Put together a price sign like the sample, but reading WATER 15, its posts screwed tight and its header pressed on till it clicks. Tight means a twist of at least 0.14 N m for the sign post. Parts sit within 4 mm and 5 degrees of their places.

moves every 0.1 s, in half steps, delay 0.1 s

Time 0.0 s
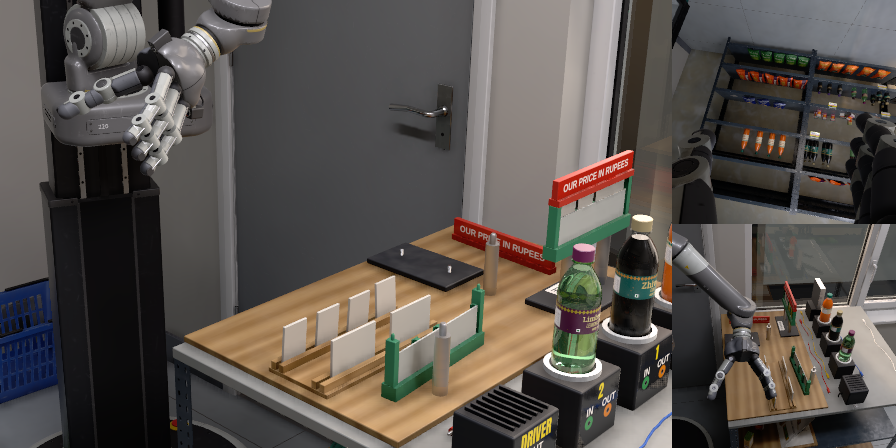C520 R418601636435550443570512430152t500408676i530590678m500590678r470590678e420500734

hold
B501500505
B503500518
B507500535
R504500500 B510500550
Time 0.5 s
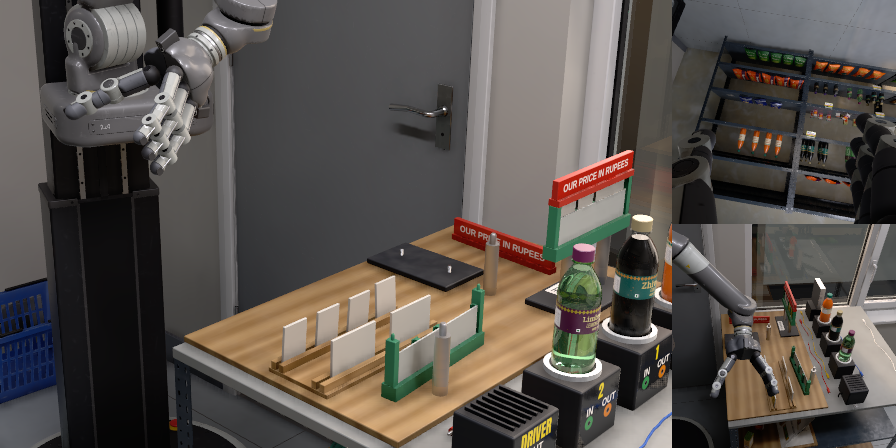C520 R423601637437550440573512433152t500408676i530590678m500590678r470590678e421500735

R504500500 B512501560
B512501564
B512501563
B511501558
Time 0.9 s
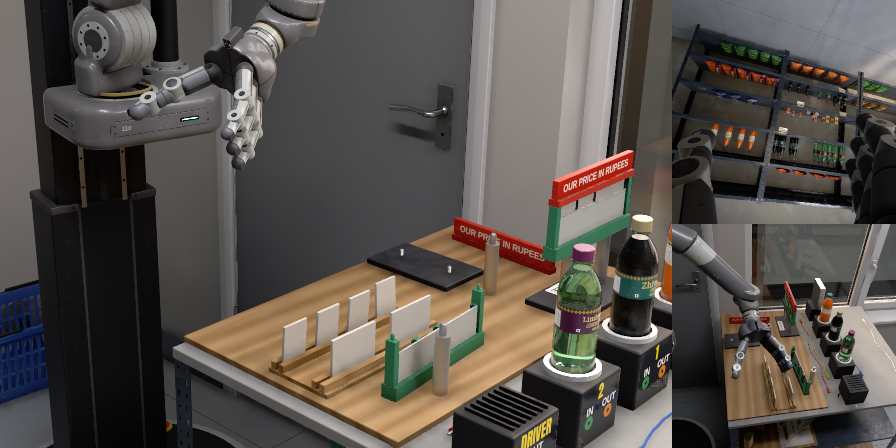C520 R451601641449550430584512447152t500408676i530590678m500590678r470590678e429500736

B510501548
B507500534
B503500518
R496500498
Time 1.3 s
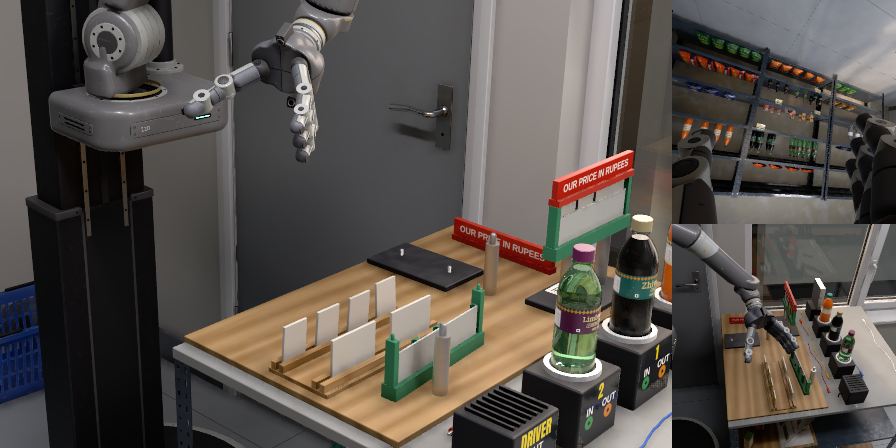C520 R469601647459550424590512459152t500408676i530590678m500590678r470590678e436500739

hold
hold
hold
hold
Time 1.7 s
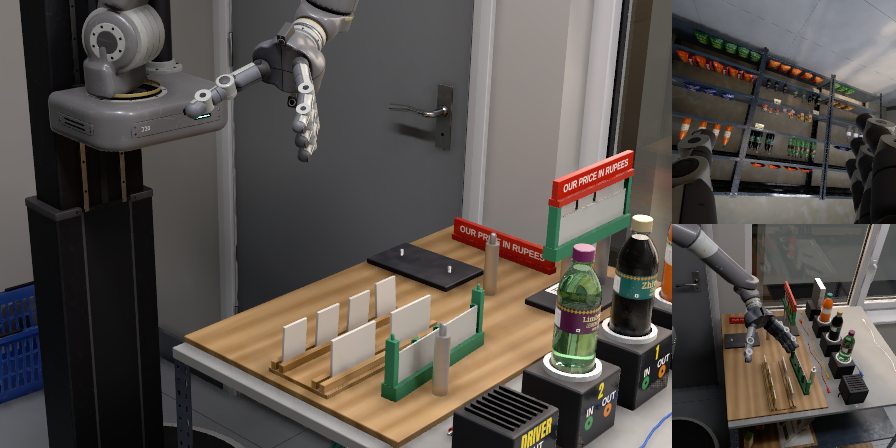C520 R469601647459550423591512459152t500408676i530590678m500590678r470590678e436500739

R500498500t500501500i500499500m500499500r500499500
R508492497502498500500t500509500i500491500m500491500r500491500
R520490496502494498500t500512500i500488500m500488500r500488500
R535508493504488496500t500511499i500489499m500489499r500489499
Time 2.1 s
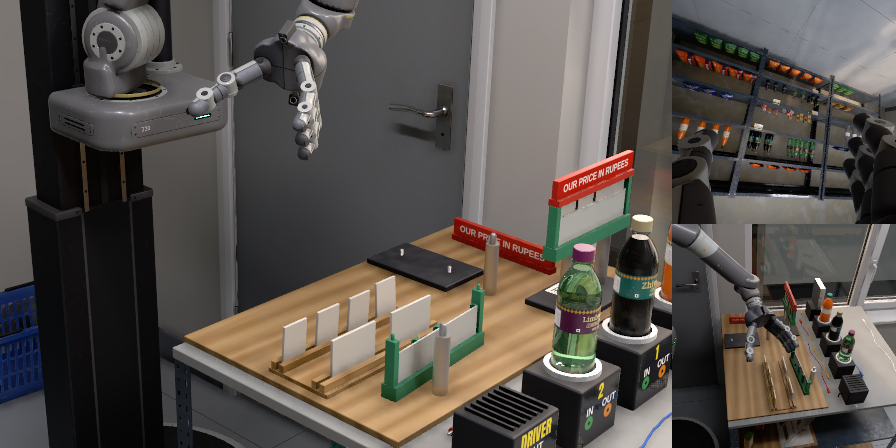C520 R470600646460550423591512461148t500413677i530584679m500584679r470584679e436500739

R551530489507484493500t500508499i500490499m500490499r500490499
R563548484509478493500t500507500i500489500m500489500r500489500
R571556484511472493500t500506500i500488500m500488500r500488500
R571558484513470493500t500507500i500488500m500488500r500488500
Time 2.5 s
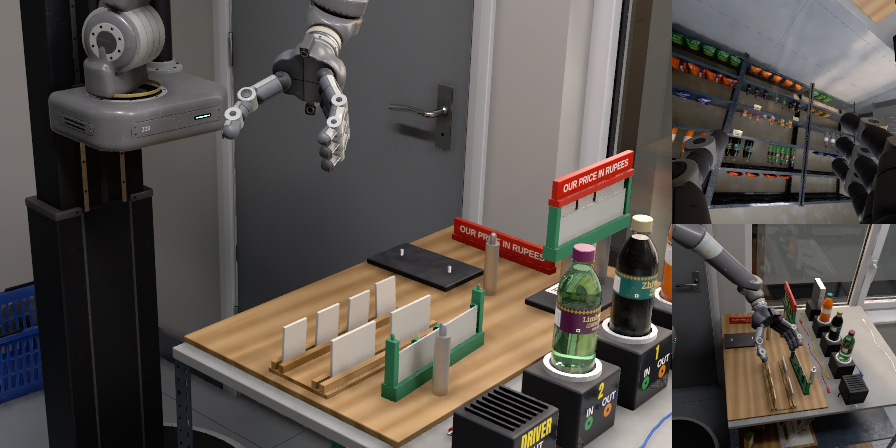C520 R483608644473556422596510474123t500423676i530570678m500570678r470570678e439502738

R569558484513470493500t500507500i500488500m500488500r500488500
R569560484516470497500t500508499i500488500m500488500r500488500
R571560484520470498500t500509499i500488500m500488500r500488500
R571560484524470500500t500510499i500488500m500488500r500488500
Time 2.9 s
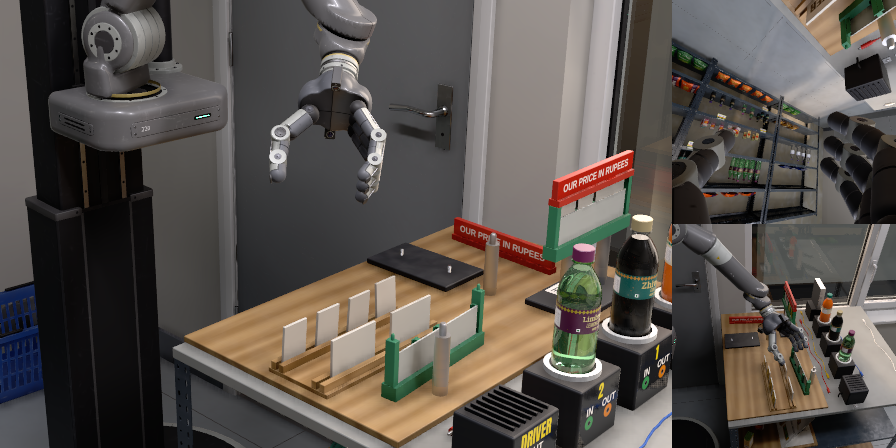C520 R499621640492565425600509497101t500432676i530556678m500556678r470556678e446506732

R569560482526470504500t500510500i500488500m500488500r500488500
R568562480531470505500t500511500i500488500m500488500r500488500
R570562480535470507500t500511500i500488500m500488500r500488500
R566556480537472509500t500511500i500488500m500488500r500488500
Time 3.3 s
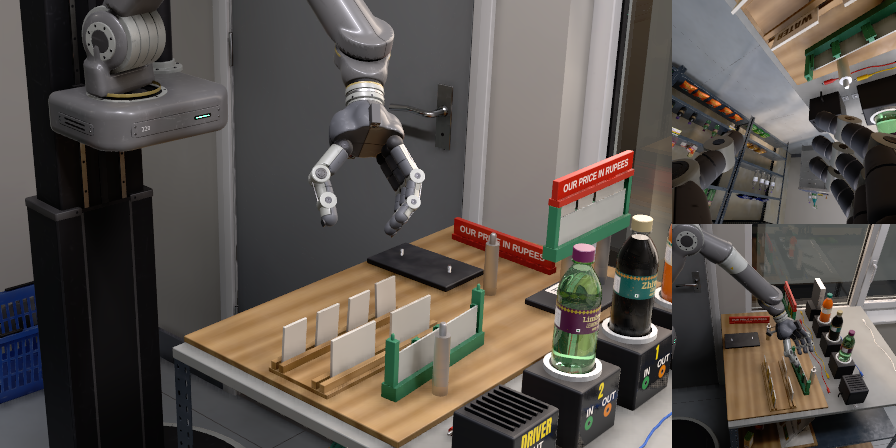C520 R515636636503580440597511521075t500443676i530542678m500542678r470542678e452512721

R561552483537476511500t500512500i500489500m500489500r500489500
R559554483539476511500t500512500i500495500m500495500r500495500
R559556483539476511500t500512500i500496500m500496500r500496500
R557556481539478509500t500512500
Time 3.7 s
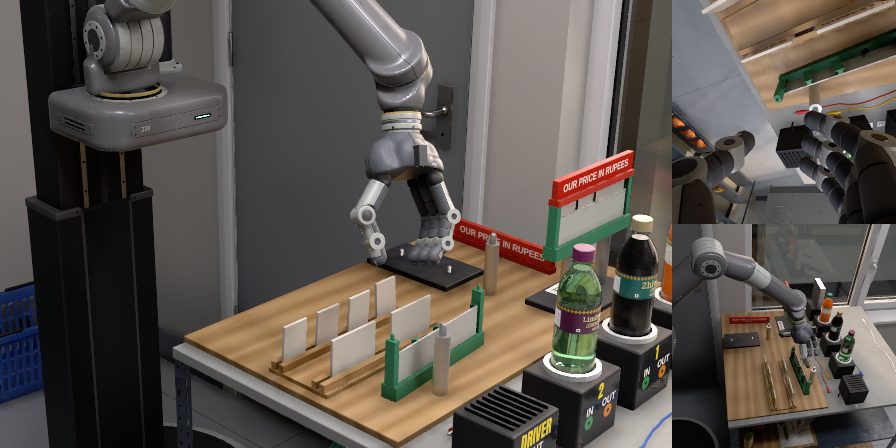C520 R529648633504594466590511541052t500456676i530531678m500531678r470531678e455525701

R553552483535480507500t500512500i500498500m500498500r500498500
R543548486529484505500t500507498i500495499m500495499r500495499
R535542491524488504500t500502500i500499500m500499500r500499500
R525534492518490502500t500505499i500497500m500497500r500497500
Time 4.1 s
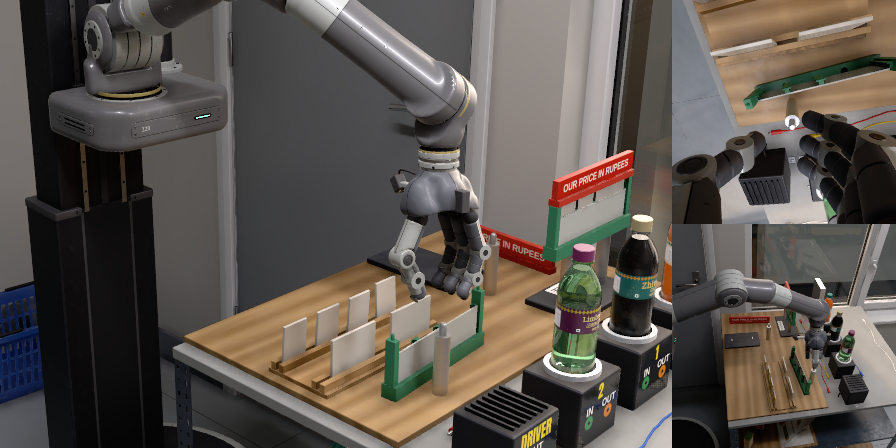C520 R539660630501600491583505555037t500467675i530527678m500527678r470527678e461548685

R518528494514492501500t500514496i500494498m500494498r500494498
R508518497508494499500t500501500i500500499m500500499r500500499
R502508500t500499502i500503501m500503501r500503501
R500500500500500500500
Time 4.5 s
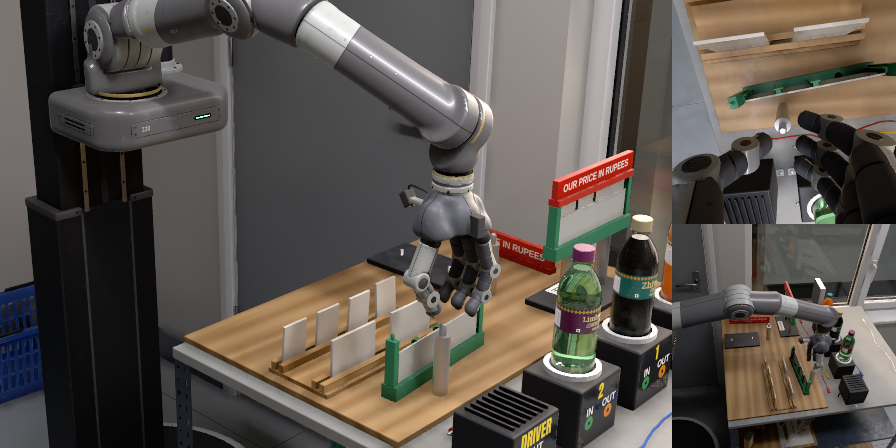C520 R543665630500600500580500560028t500473674i530525677m500525677r470525677e465562682

Rt500497501i500503501m500503501r500503501
Rt500499500
R500508500
R500522500
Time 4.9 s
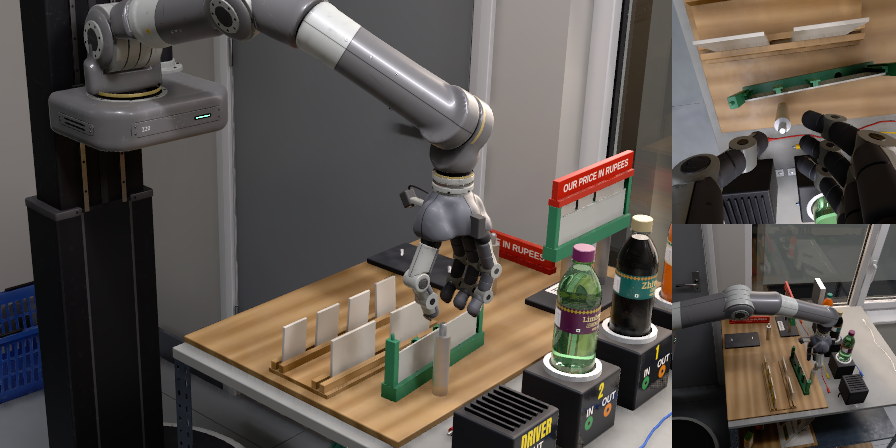C520 R543665630500600500580500560036t500469676i530528678m500528678r470528678e466563682

R500540500
R502554500
R500560500
R500560500
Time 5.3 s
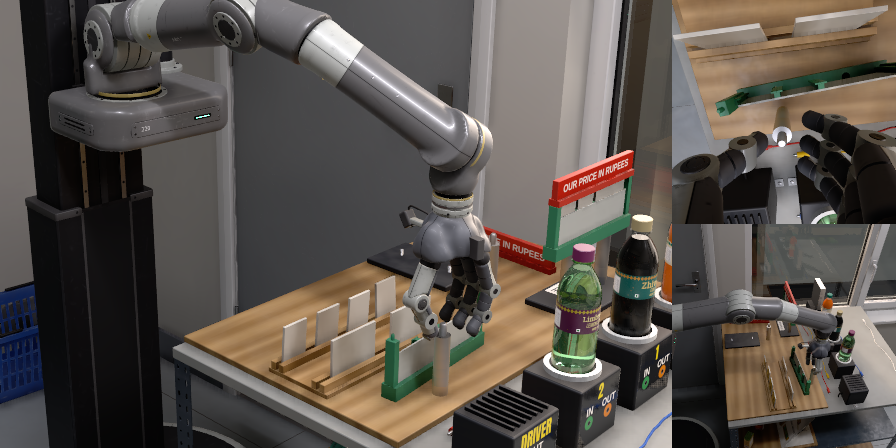C520 R543675630500600500580500560036t500469676i530529678m500529678r470529678e467568681

R500556500
R500548500
R502536500
R500526500
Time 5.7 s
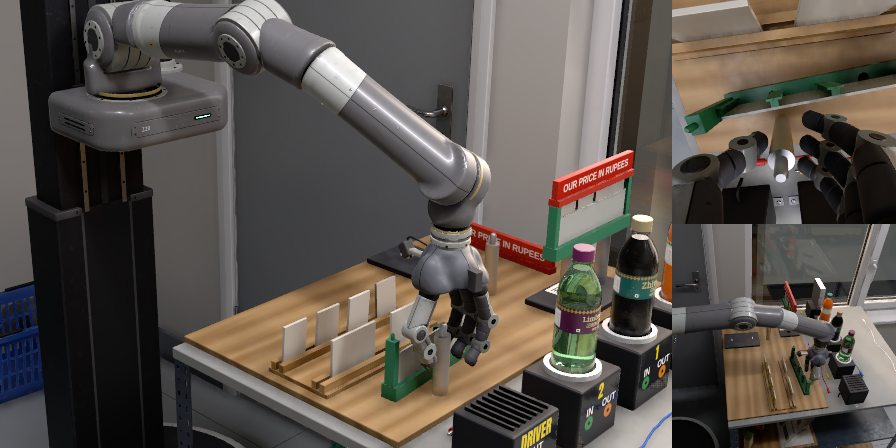C520 R543687630500600500580500560036t500469676i530529678m500529678r470529678e469576680

R500516500
hold
hold
Rt500504500i500496500m500496500r500496500
Rt500505500i500495500m500495500r500495500
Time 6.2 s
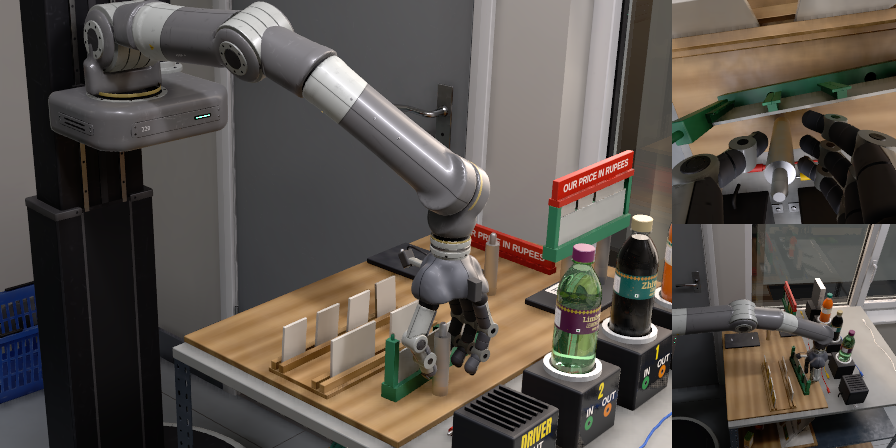C520 R543690630500600500580500560036t500469676i530529678m500529678r470529678e469579680

Ri500495500m500495500r500495500
Rt500505500i500495500m500495500r500495500
Rt500505500i500495500m500495500r500495500
Rt500505500i500495500m500495500r500495500
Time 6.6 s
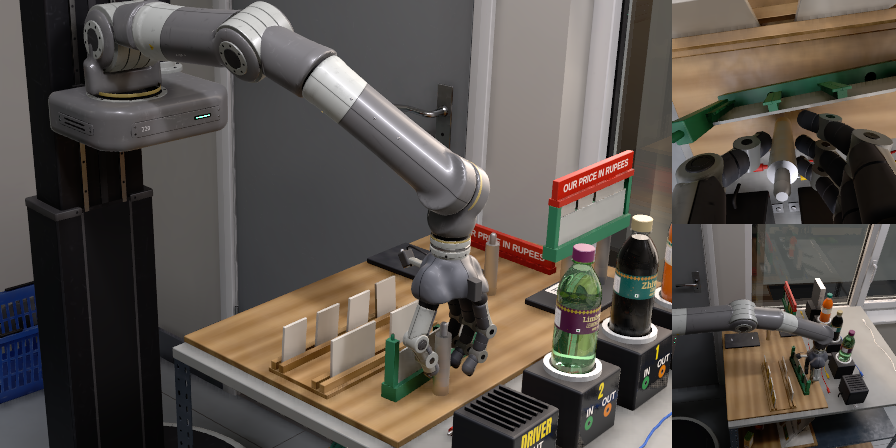C520 R543690630500600500580500560025t500475676i530523678m500523678r470523678e469579680

Rt500501500i500495500m500495500r500495500
Rt500499500i500495500m500500499r500495500
Ri500495500r500495500
Ri500495500m500501500r500495500
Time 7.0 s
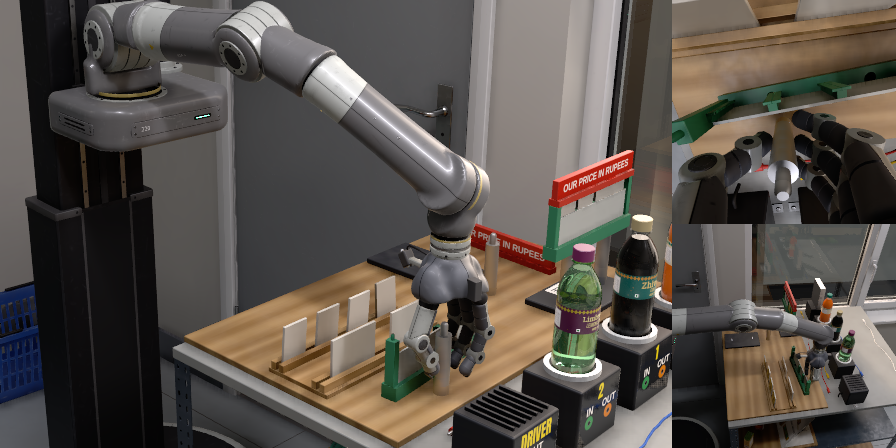C520 R543689630500600500580500560023t500475676i530517678m500521678r470517678e469579680

Ri500495500r500495500
Ri500495500r500495500
Ri500495500r500495500
Ri500495500r500495500
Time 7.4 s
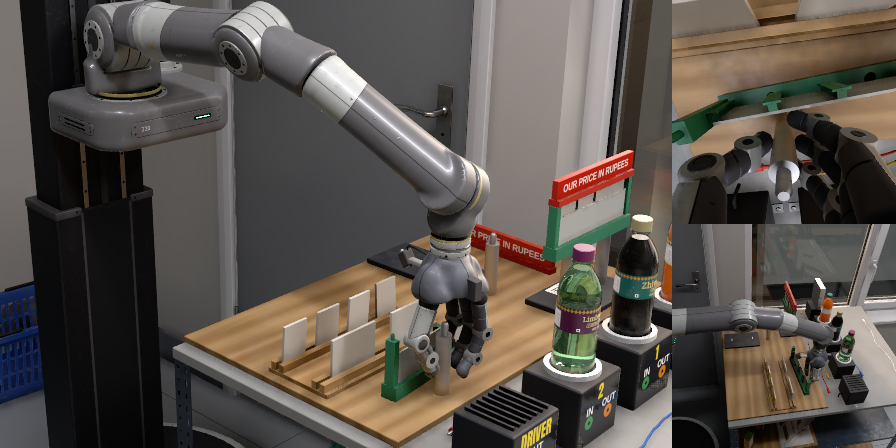C520 R543690630500600500580500560024t500475676i530511678m500522679r470511678e469579680

Rt500504499i500499499m500497499r500499499
Rt500508498i500499499m500495499r500499499
R498498500t500510497i500498498m500494498r500498498
R498486500i500498499m500494498r500498499
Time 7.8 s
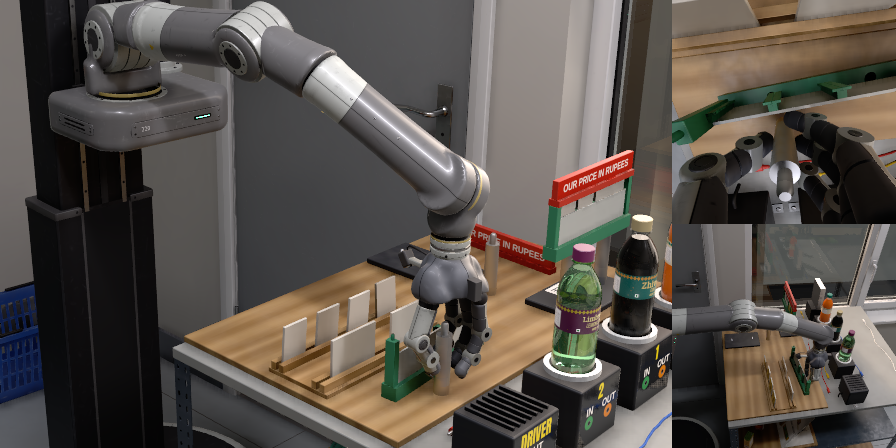C520 R543690630500600500580500560021t500477676i530508677m500522678r470508677e469579680

R500472500t500507498m500493498
R500462500t500505498m500492498
R500458500
R500462500m500491497
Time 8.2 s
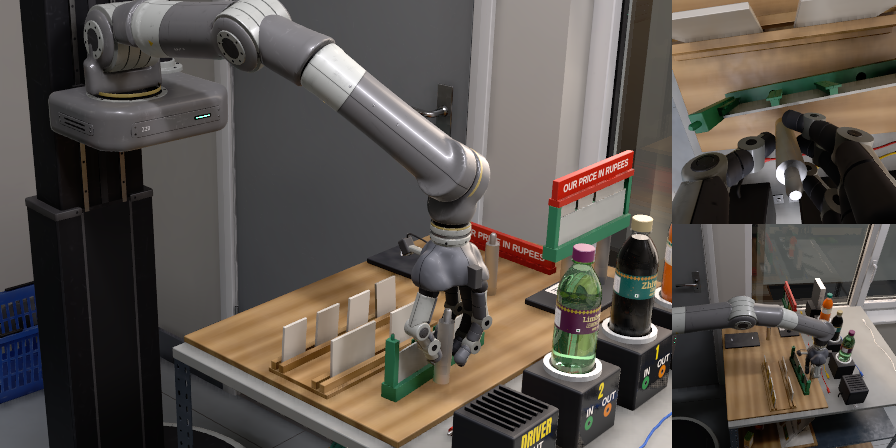C520 R543683629500600500580500560020t500479675i530506676m500523679r470506676e468575680

R500472502
R500484500
hold
hold
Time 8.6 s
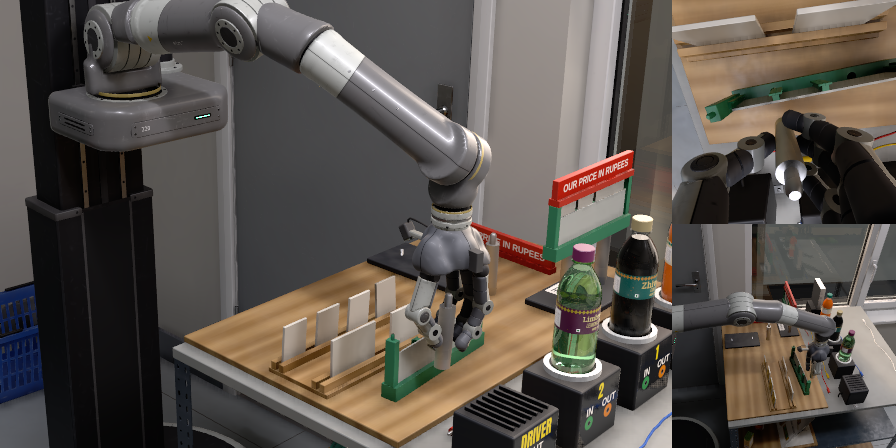C520 R543678630500600500580500560020t500479675i530506676m500523679r470506676e468571681

hold
R500478504500490500500
R499456510500480500500e486468497
R498438524500472500500
R494436543500464500500
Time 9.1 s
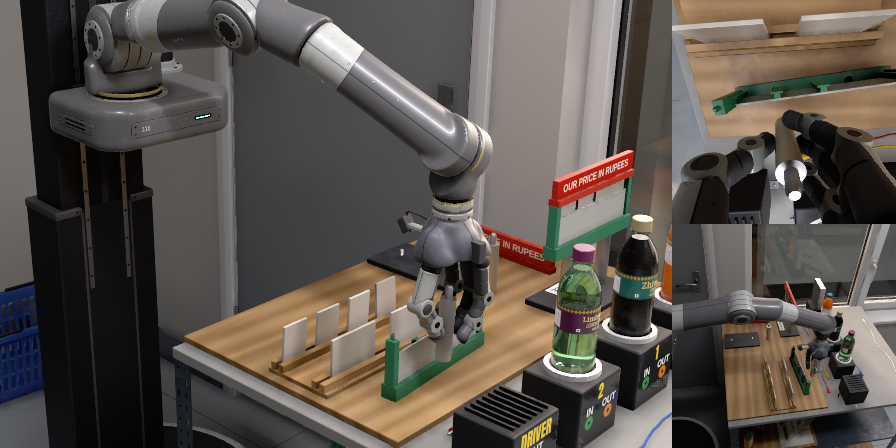C520 R543674630500600500575500566020t500479675i530506676m500523679r470506676e466567680

R496440565500456500500
R494452585500448500500
R492466595500444502500
R493476599502444502500
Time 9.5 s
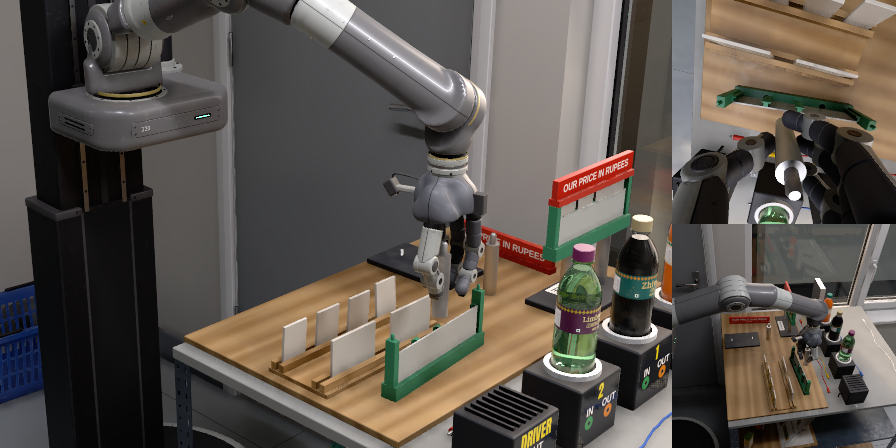C520 R542661644501600499549500587020t500479675i530506676m500522679r470506676e461550684

R495486601502442502500
R493492601502438500500
R493496603502438500500
R493500603500438502500
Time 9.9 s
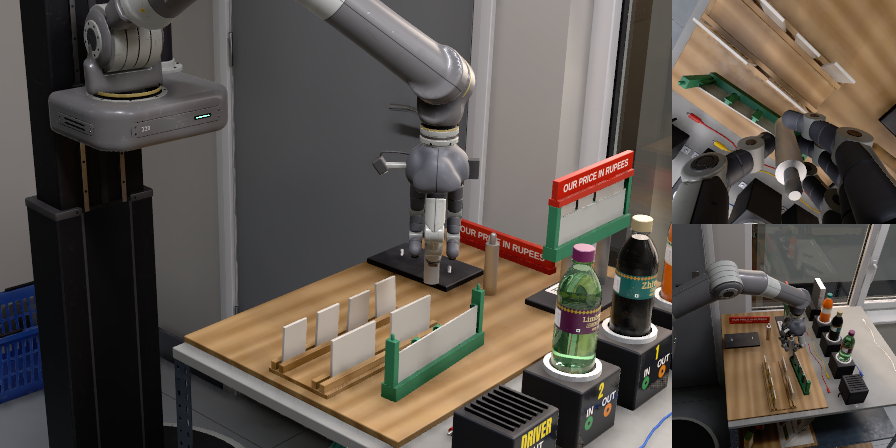C520 R541658667500600500505500600020t500479675i530506676m500522679r470506676e457539689

R493506603500436502500
R493508603502436500500
R493510601502436500500
R493512601500436500500
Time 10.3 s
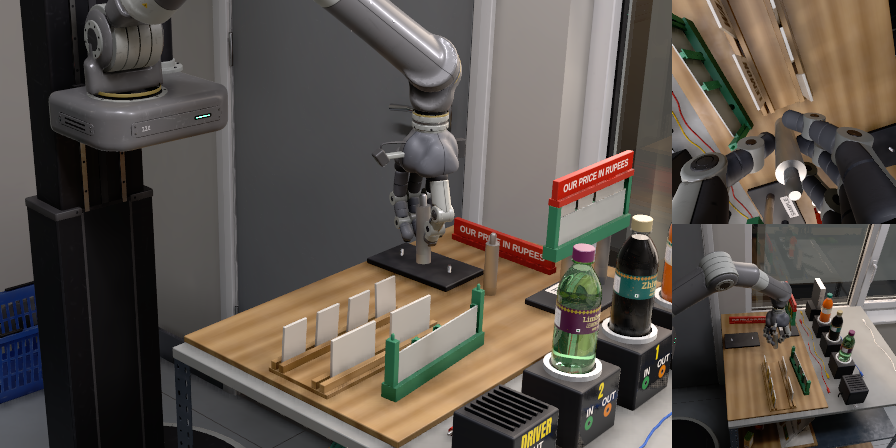C520 R539659690500600500456500590020t500479675i530506676m500522679r470506676e457534693

R495516601500436500500e513502511
R495518601502438500500
R491520599502438502500
R491520599500438502500
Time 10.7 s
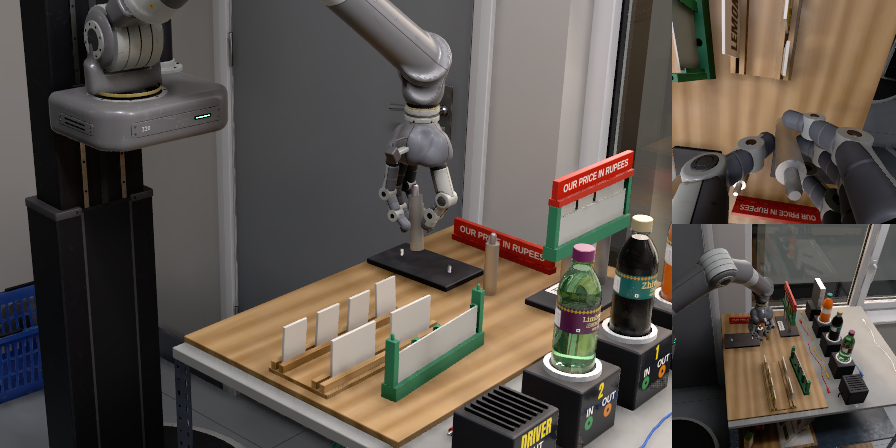C520 R538662713500600500418500558020t500479675i530506676m500522679r470506676e460534697

R495522601500440500500
R495524599502444500500
R492526595502448500500
R494526593500450500500
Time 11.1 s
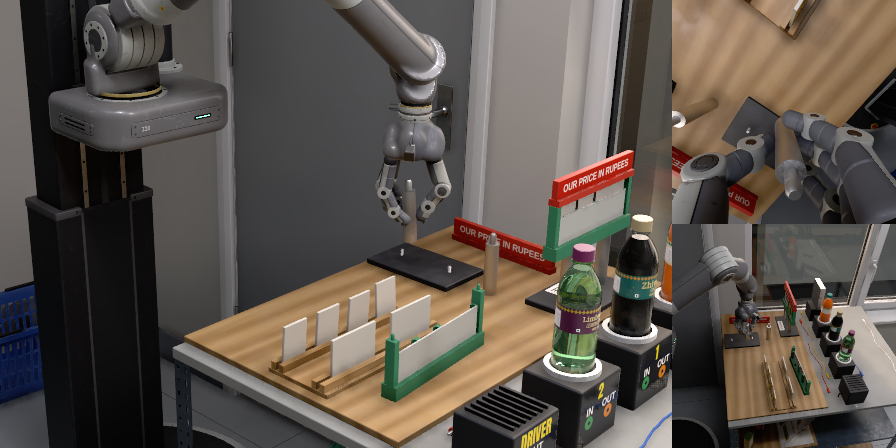C520 R536668735500600500401500515020t500479675i530506676m500522679r470506676e467536702

R494526585500456500500t500504499m500490497
R494528573502462500500
R495528557502470498500
R498526542500476498500
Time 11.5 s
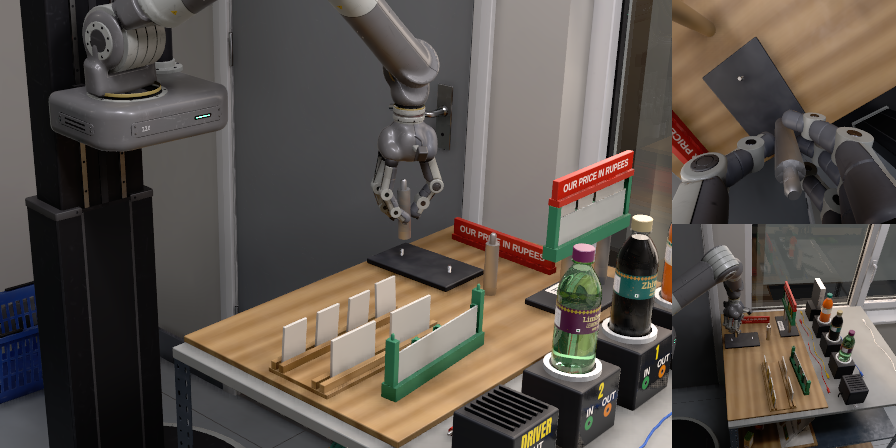C520 R535674754499600500402499479020t500479675i530506676m500522679r470506676e475540709

R498526524500486500500
R501526506
R500516498
hold
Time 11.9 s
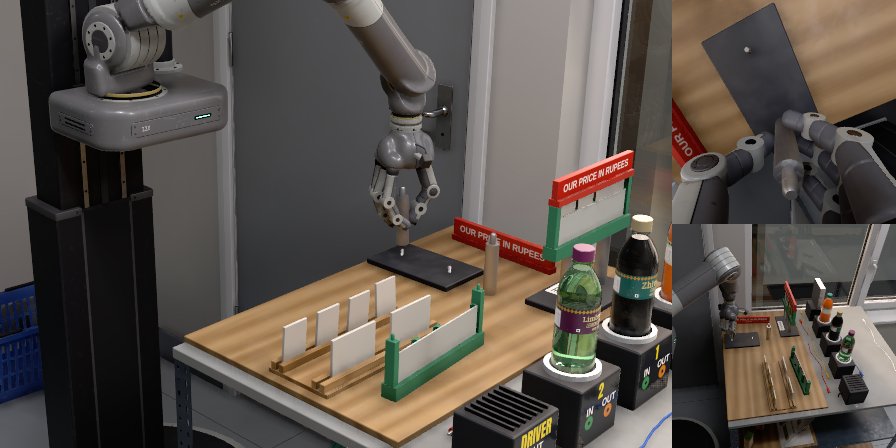C520 R535680760500600500405500468020t500478676i530506676m500522679r470506676e480544712

hold
hold
hold
R500504502
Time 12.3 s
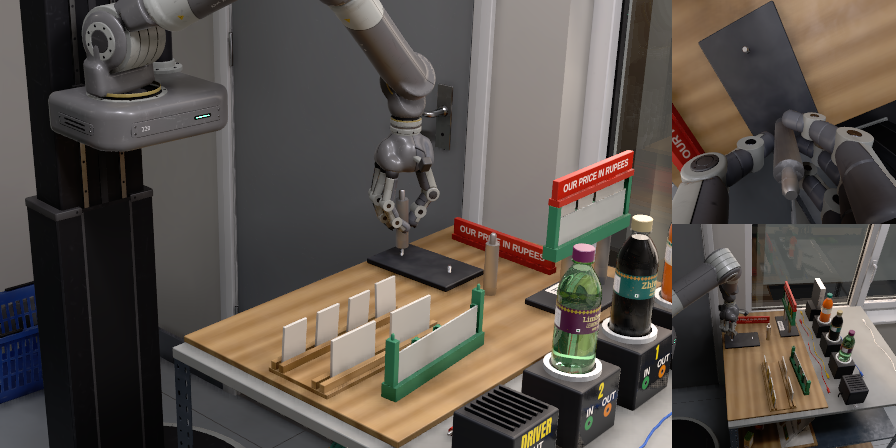C520 R535681760500600500405500468020t500478676i530506676m500522679r470506676e480545712

R500510504
R500514502
R500514500
R500510500
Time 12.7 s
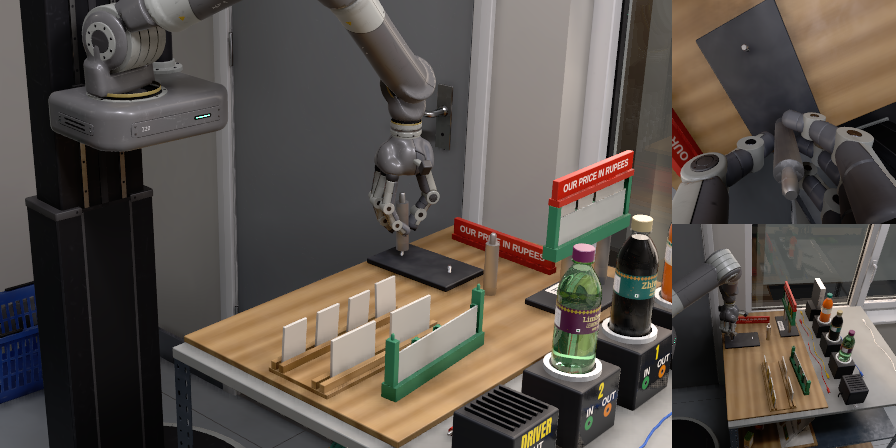C520 R535683761500600500405500469020t500478676i530506676m500522679r470506676e481546712

R502508500
hold
hold
R500502498500540500500t500507498i500499500m500491497r500499500e501490516
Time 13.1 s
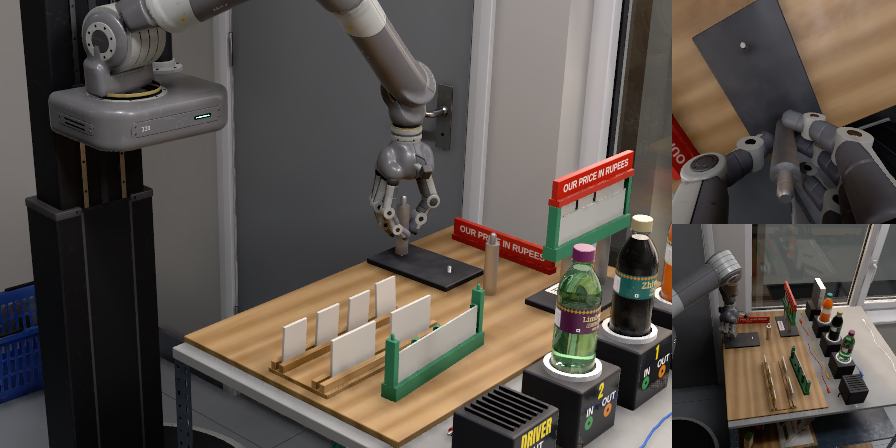C520 R535685761500600500405500468020t500478676i530506676m500521678r470506676e482547713

R500502498500582500500t500508498e503478532
R500500498500596500500m500490497
R500500498500600500500i500499500r500499500
R500502498500600500500
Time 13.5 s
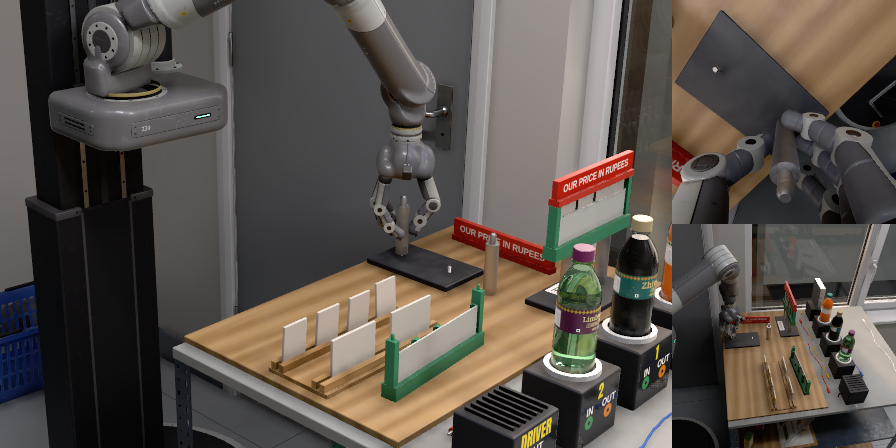C520 R535685761500600500402500517020t500478676i530506676m500521678r470506676e482544717

R498502498500600500500
R498500500500602500500
R498502500500602500500
R498502500500604502500
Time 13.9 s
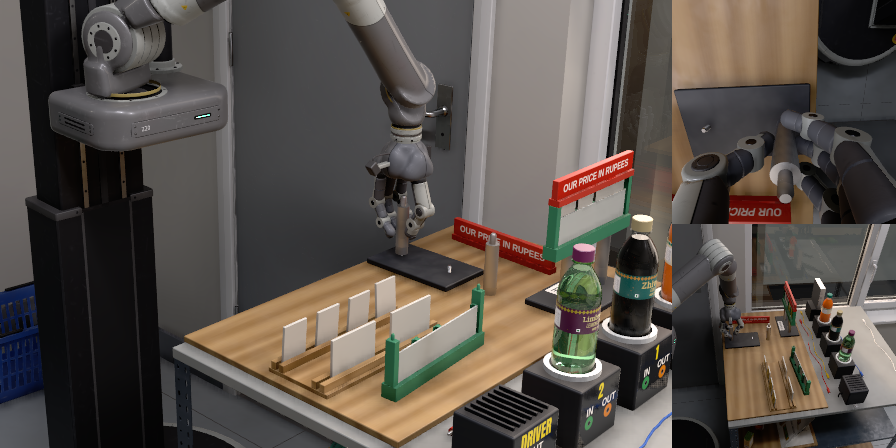C520 R535685761501600500443500582020t500478676i530505676m500521678r470505676e482540723

R498500500500604502500
R498502500500604500500
R498502502500604500500
R500502502500604500500
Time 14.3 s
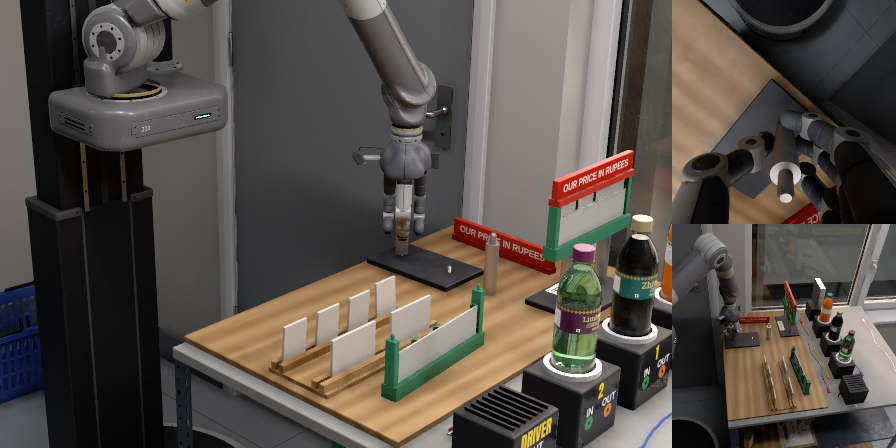C520 R535685760500600500520500598020t500478676i530505676m500522678r470505676e483537730

R500502502500604500500
R500502502500604500500
R500502502500604500500
R502502502500604500500
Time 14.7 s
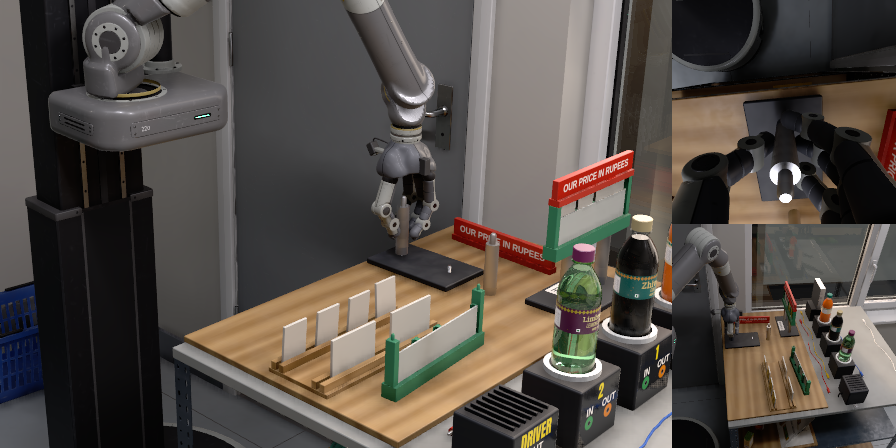C520 R535685760500600500585500553020t500478676i530505676m500521678r470505676e483535739

R502502502500604500500
R502502502500604500500
R502502502500606498500
R502502502500604498500
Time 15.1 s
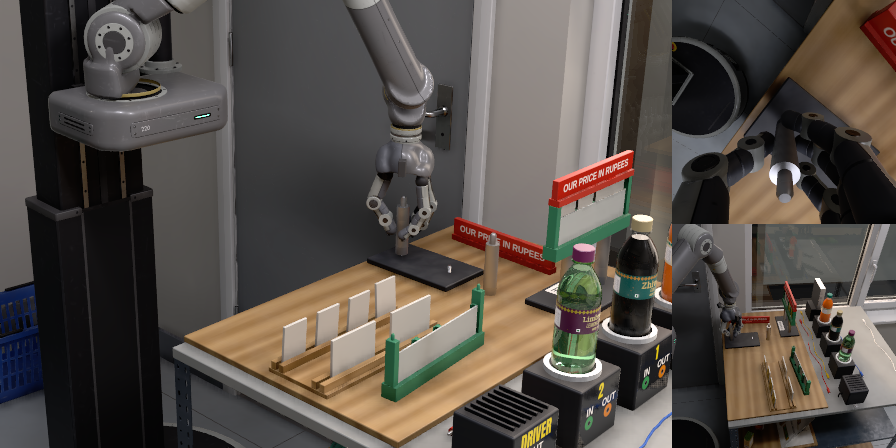C520 R535685760500600500597500475020t500478676i530505676m500521678r470505676e482533748

R504502502500604500500
R504502502500604500500e499502536
R504502500500604500500
R504502500500604500500
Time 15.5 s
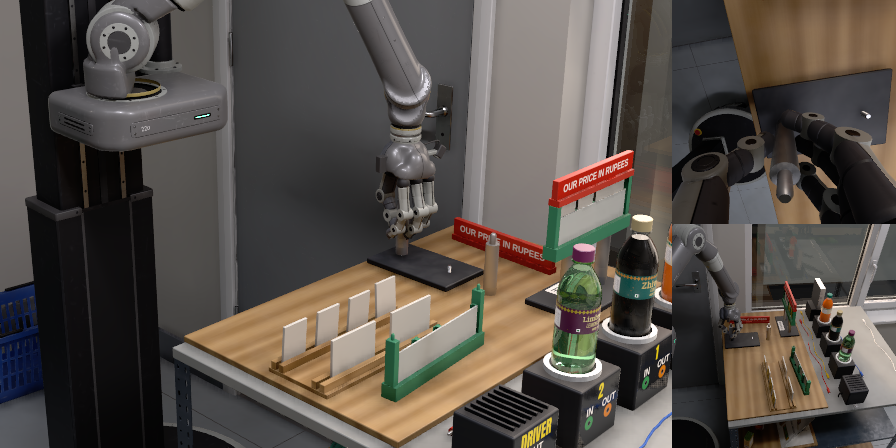C520 R535685761500600500548500412020t500478676i530505676m500521678r470505676e482533757

R504502500500604500500
R502502500498604500500
R502502498498604500500
R502502498500604498500
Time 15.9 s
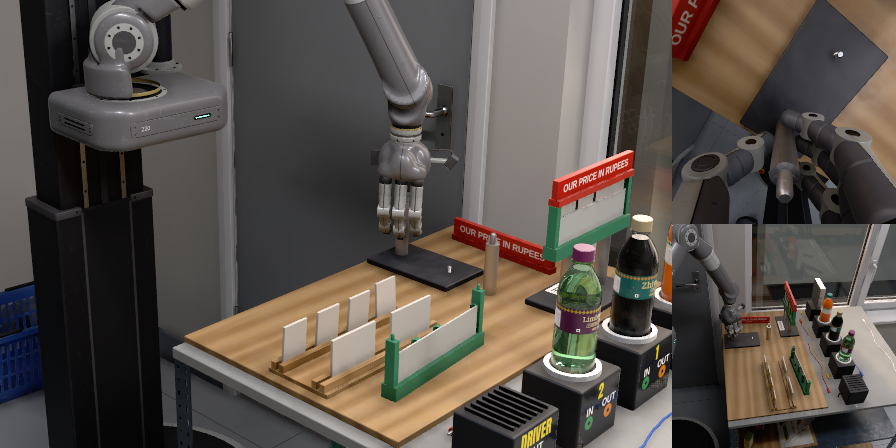C520 R535685761500600500470500405020t500478676i530505676m500521678r470505676e481533766

R502502498500604498500
R502502498500604500500
R502502498500604502500
R500502498500604500500
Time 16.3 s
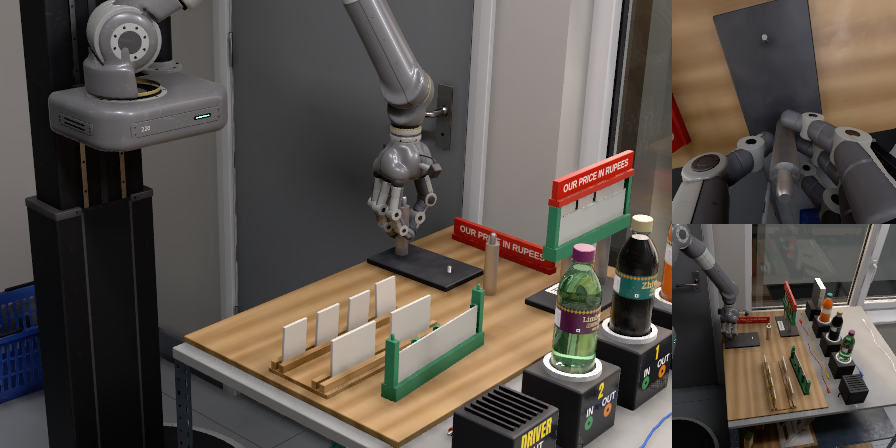C520 R535685761500600500410501456020t500478676i530505676m500521678r470505676e480535777

R500502498498604500500m500490497e494520547
R500502498498584500500t500503499m500495499
R498502498500552500500t500499500m500499500e497516530
R498502498500524500500t500498500i500502500m500501500r500502500
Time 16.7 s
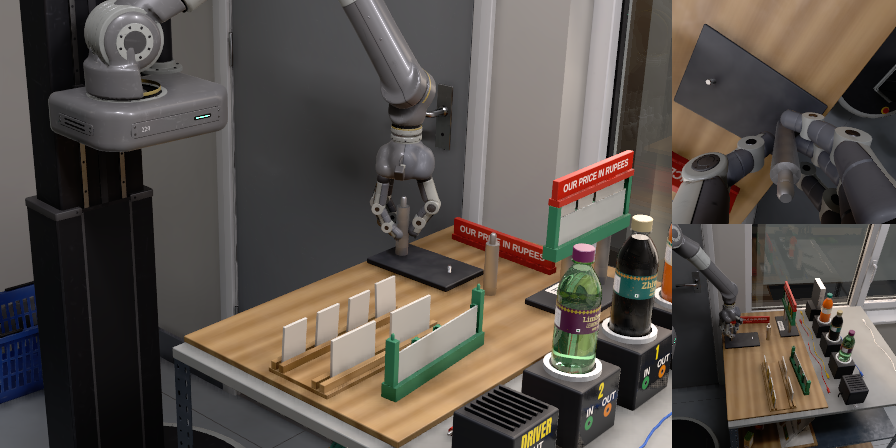C520 R535685761500600500404500530020t500478676i530505676m500522679r470505676e478539787

Rt500497500i500504500m500503500r500504500
Rt500496500i500505500m500504500r500505500
Rt500492500i500515501m500508500r500515501
Rt500494499i500517501m500506499r500517501
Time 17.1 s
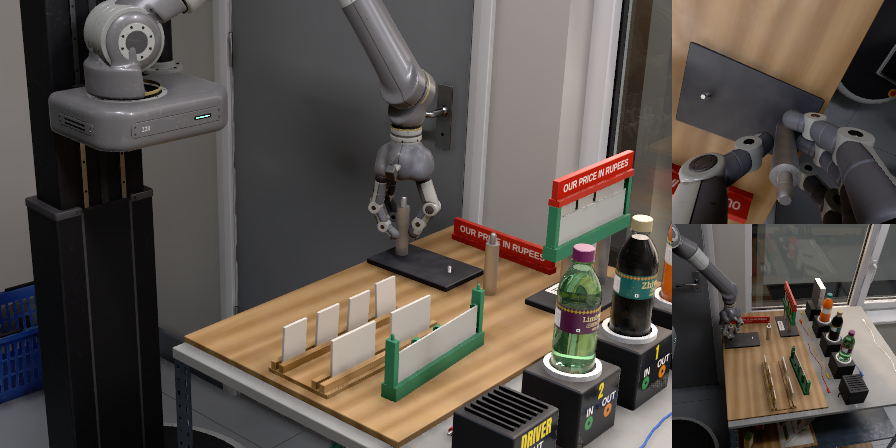C520 R535685760500600500408500540026t500475676i530508676m500525679r470508676e478540789

Rt500498499i500515501m500501499r500515501
R500500500m500498500
R500500500500472500500t500501500i500504501m500497500r500504501
R500500500500430500500
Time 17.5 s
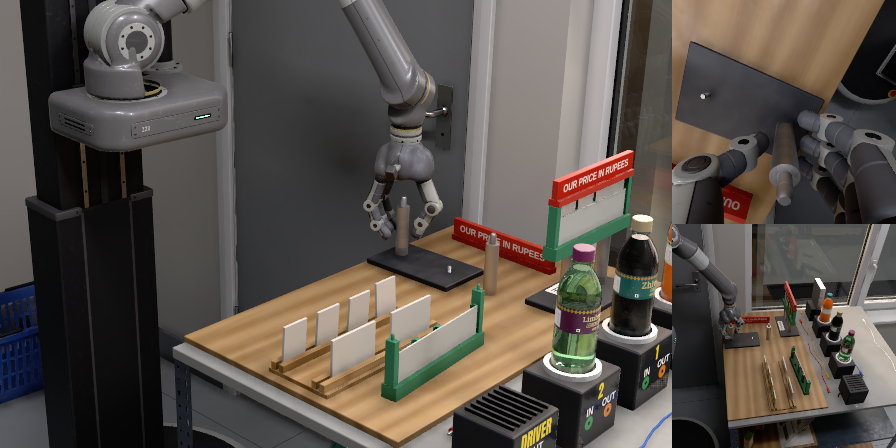C520 R535685761500600500408500539034t500471676i530525677m500528678r470525677e478540789

R500500498500404500500
R500500498500398500500
R500498500500398500500
R500498502500396500500
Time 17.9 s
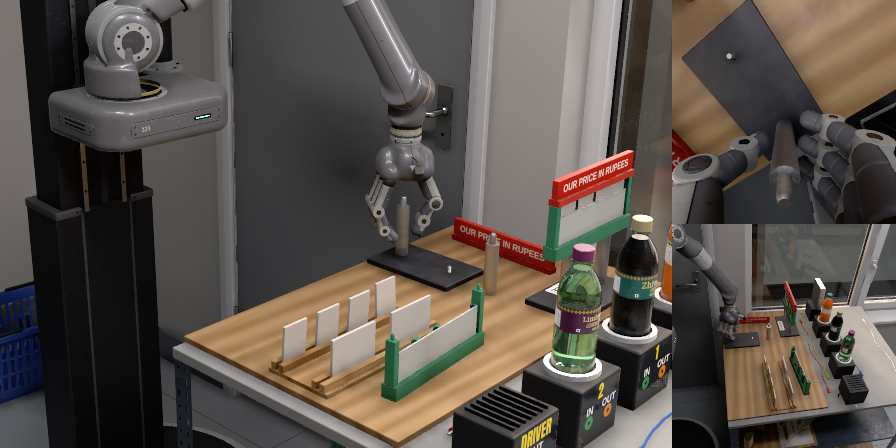C520 R535686760500600500403500475032t500471676i530526678m500527678r470526678e480537780

R500500500500396502500
R500500498500398502500
R500500500502398500500
R500498500502398500500
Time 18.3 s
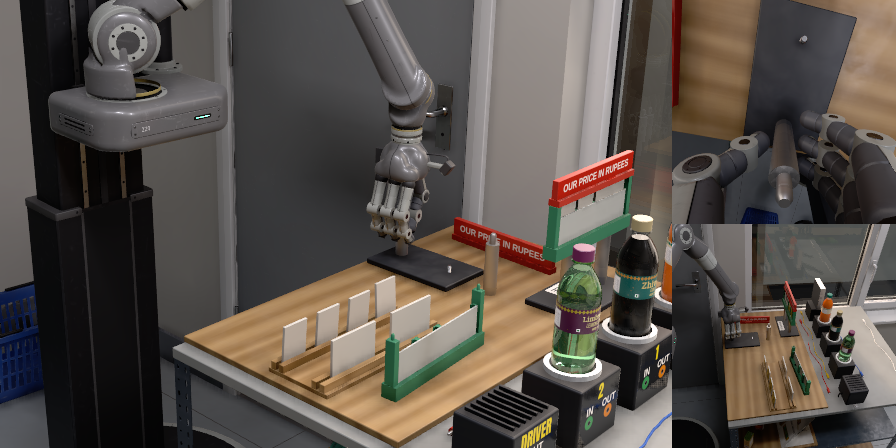C520 R535686760500600499451499413032t500471676i530526678m500527678r470526678e481534771

R498498500500398500500
R500500500500398500500
R500500500500398500500
R500500500500398500500
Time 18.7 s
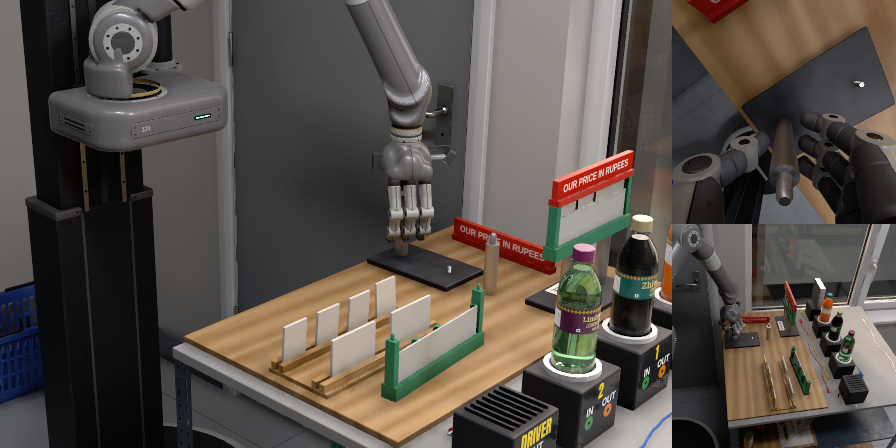C520 R535685761500600500529500404032t500471676i530526678m500527678r470526678e482533761

R498500500500398500500
R498500500500398502500
R500500498500398502500
R500500498502398500500
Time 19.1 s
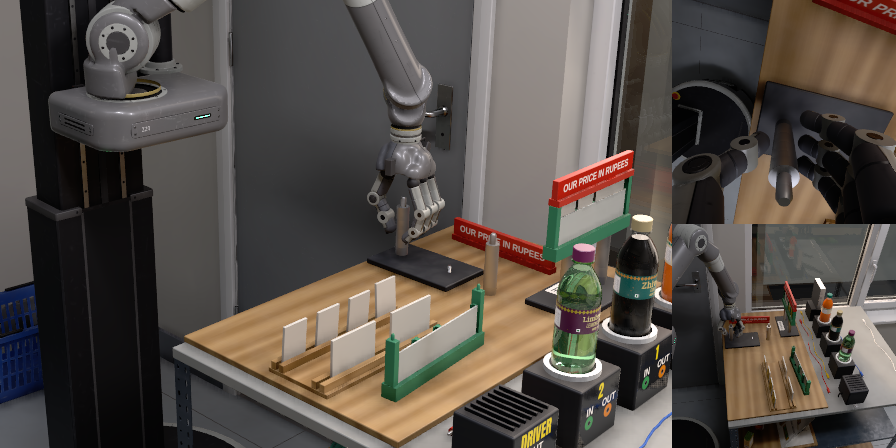C520 R535685761500600499589500455032t500471676i530526678m500527678r470526678e482533752

R500500500502398500500
R500500500500398500500
R500500500500398500500
R500500500500398500500
